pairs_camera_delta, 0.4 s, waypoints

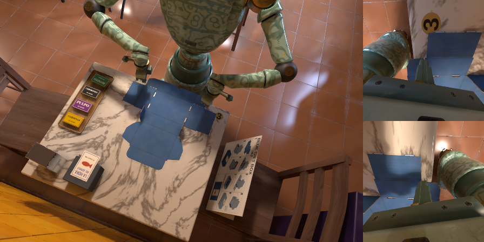R -196 -214 1241, -6 41 91, 10 -90 42, 0. L 129 -87 1214, -12 38 92, -57 73 -38, 0. Base. Camera 1857, 8 -39 -92

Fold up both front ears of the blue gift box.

R: position x=-7 y=-3 z=+33 rotation rx=+1.0 ry=-1.3 rz=+0.3 | L: position x=+11 y=+3 z=+31 rotation rx=-0.1 ry=+1.7 rz=-0.7 grip=+1 | base forward=+0 left=+0 turn_left=+0.0
